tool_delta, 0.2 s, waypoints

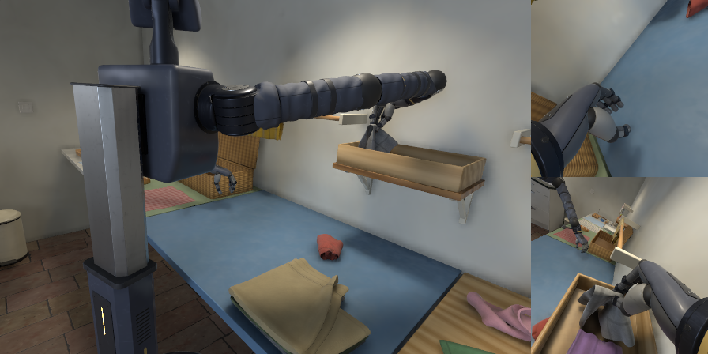R 388 92 1042, -31 95 11, -53 -26 80, 0, tips 15 33 124, 21 47 124, 5 47 125, -13 47 122, -27 49 109. L -163 448 1306, 14 99 4, -95 15 -28, 36, tips 15 -21 125, 21 -73 125, 4 -72 125, -13 -73 122, -27 -75 109. Base. Camera 556, 1 27 96, 100 -5 0

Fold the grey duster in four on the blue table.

R501488502503501503500t503528488i498484492m500492495l500501500 L500500500500500500500t500500499i500500500m500500500r500500500l500500500 B500500500
